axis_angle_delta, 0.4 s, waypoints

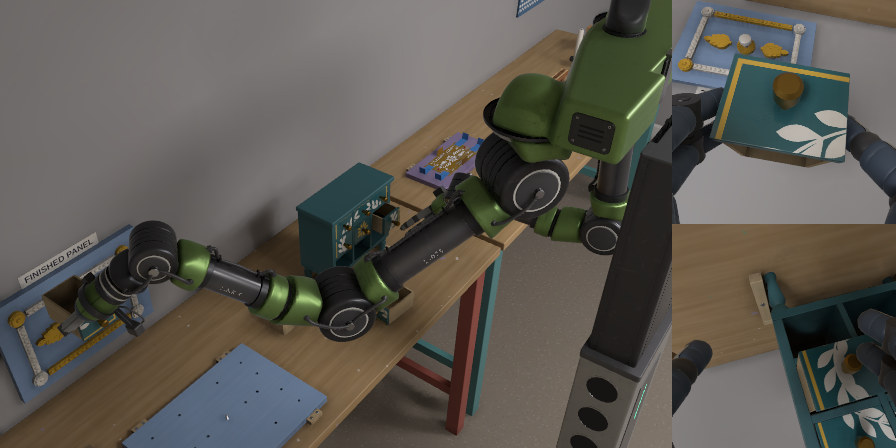R 514 -200 158, 63 15 -76, 0 98 20, 96, tips 0 -57 145, 12 55 147, -12 56 146. L 607 739 502, 67 -9 -74, 2 99 -10, 65, tips 0 40 145, 12 -41 146, -12 -43 146. Base. Camera -294 1188 1375, 49 -62 -61, -79 -61 -2

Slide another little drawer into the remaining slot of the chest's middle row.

right position: 4.2 -0.6 -0.2; rotation: -0.14 0.10 -0.98 0.4; gripper: 9.6; thumb: 0.0 0.0 0.0; index: 0.0 0.0 0.0; middle: 0.0 -0.1 0.0
left position: 0.0 0.1 0.0; rotation: -0.29 -0.01 -0.96 0.2; gripper: 5.1; thumb: 0.0 -2.5 -0.5; index: 0.0 2.0 -0.3; middle: 0.0 2.3 -0.3
base: 0.0 0.0 0.0
